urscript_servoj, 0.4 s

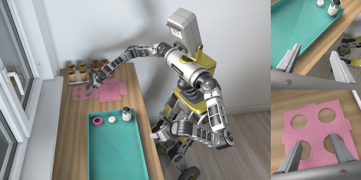R joints 36 61 -43 95 -148 59 53, 559 -422 27, 65 -23 -72, -33 -94 0, 56. L joints 54 59 -16 91 -72 104 -47, 443 307 259, 14 -67 -73, -98 -21 0, 60. Torso joints 407. Base. Camera 881 898 1147, -36 -67 -65, -88 48 0
servoj([0.6198, 1.0600, -0.7476, 1.6633, -2.5782, 1.0309, 0.9333]) # right
rq_move(125) # right
servoj([0.9397, 1.0359, -0.2867, 1.5907, -1.2567, 1.8231, -0.8118]) # left
rq_move(116) # left
set_torso([0.407])
set_base([0.000, 0.000, 0.0000])

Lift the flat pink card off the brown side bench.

servoj([0.6069, 1.0531, -0.7522, 1.6452, -2.5876, 1.0024, 0.9293]) # right
rq_move(138) # right
set_base([0.000, 0.000, 0.0001])
